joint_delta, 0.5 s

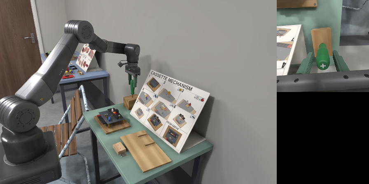R joints -29 57 45 0 77 22, 686 272 165, 0 1 -100, -11 99 1, 48. Torso joints 483. Camera 165 -759 607, 44 80 -40, 88 -47 2

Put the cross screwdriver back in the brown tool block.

R497406548500546504500
